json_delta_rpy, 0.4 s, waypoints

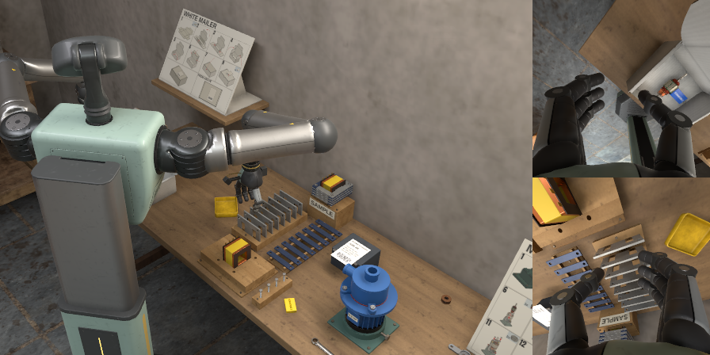R 357 -344 956, 0 0 -100, 80 60 0, 49, tips 0 -35 145, 23 32 146, 0 32 146, -23 32 146. L 616 299 970, 6 -1 -100, 5 -100 2, 50, tips 0 35 145, 23 -32 146, 0 -33 147, -23 -33 147. Base. Camera -1163 -610 2160, 81 11 -58, 15 -99 2

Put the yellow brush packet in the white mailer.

{"right": {"position": {"x": -52.8, "y": -95.9, "z": -11.3}, "rotation": {"roll": -0.2, "pitch": 0.3, "yaw": -33.7}, "thumb": {"thumb_x": 0.0, "thumb_y": -0.6, "thumb_z": 0.0}, "index": {"index_x": 0.0, "index_y": 0.1, "index_z": -0.1}, "middle": {"middle_x": 0.0, "middle_y": 0.1, "middle_z": -0.1}, "ring": {"ring_x": 0.0, "ring_y": -0.4, "ring_z": -0.1}}, "left": {"position": {"x": -0.1, "y": -0.2, "z": 0.4}, "thumb": {"thumb_x": 0.0, "thumb_y": -0.1, "thumb_z": 0.1}, "index": {"index_x": 0.0, "index_y": -1.1, "index_z": 0.0}, "middle": {"middle_x": 0.0, "middle_y": -0.3, "middle_z": 0.0}, "ring": {"ring_x": 0.0, "ring_y": 0.0, "ring_z": 0.6}}}
